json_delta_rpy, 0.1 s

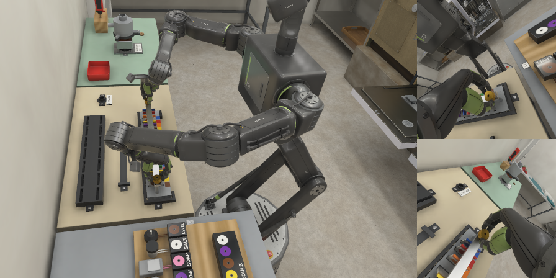R 441 -253 100, 1 1 -100, 15 -99 -1, 20, tips 15 30 124, 24 65 125, 6 64 125, -10 42 57, -22 42 51. L 477 172 102, 0 -1 -100, 99 13 0, 22, tips 16 -28 124, 24 -65 125, 6 -65 125, -10 -42 56, -22 -41 51. Base. Camera 594 897 947, -26 -69 -67, -96 28 9

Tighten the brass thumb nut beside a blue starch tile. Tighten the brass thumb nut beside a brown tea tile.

{"right": {"position": {"x": 0.1, "y": 0.7, "z": 0.4}, "rotation": {"roll": -0.1, "pitch": 0.1, "yaw": -12.2}, "grip": 0.06, "thumb": {"thumb_x": 0.0, "thumb_y": -1.6, "thumb_z": 0.1}, "ring": {"ring_x": -0.9, "ring_y": 0.9, "ring_z": -0.9}}, "left": {"position": {"x": -0.6, "y": 0.3, "z": 0.0}, "rotation": {"roll": -0.1, "pitch": 0.0, "yaw": -12.1}, "grip": 0.07}}
